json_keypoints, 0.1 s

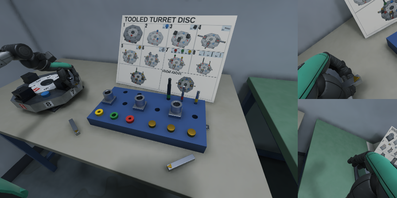R 372 -401 307, 0 1 -100, 90 -43 0, 96, tips 15 -12 123, 21 106 124, 4 106 125, -13 107 122, -28 104 102. L 529 535 62, 2 -8 -100, -100 -3 -2, 10, tips 16 -33 124, 24 -58 125, 8 -58 125, -10 -43 56, -22 -42 51. Base. Head 17 32. Camera 154 26 381, 72 25 -65, 29 -96 -5
{"right": {"points": [372.2, -401.7, 426.7, 319.6, -376.0, 306.9, 424.6, -425.5, 306.5], "thumb": [14.9, -12.0, 123.1], "index": [21.1, 105.6, 124.2], "middle": [4.0, 106.3, 125.3], "ring": [-12.5, 106.7, 121.6], "little": [-28.1, 104.4, 102.2]}, "left": {"points": [526.1, 543.8, 181.2, 513.5, 534.1, 61.3, 543.7, 535.0, 61.9], "thumb": [15.6, -32.9, 124.3], "index": [23.9, -57.8, 125.3], "middle": [7.9, -58.4, 124.9], "ring": [-10.4, -42.9, 56.3], "little": [-22.0, -42.0, 51.2]}, "base": [0.0, 0.0, 0.000], "head": [0.300, 0.555]}

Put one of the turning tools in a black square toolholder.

{"right": {"points": [372.4, -401.5, 426.7, 319.7, -376.2, 306.9, 424.6, -425.6, 306.4]}, "left": {"points": [526.4, 550.3, 180.9, 518.9, 540.5, 61.1, 538.9, 541.2, 61.4], "thumb": [18.8, -59.1, 113.4], "index": [21.1, -44.0, 119.5], "middle": [5.6, -47.4, 120.0], "ring": [-10.7, -42.5, 55.9], "little": [-21.4, -41.5, 52.1]}, "base": [0.0, -0.1, 0.000]}
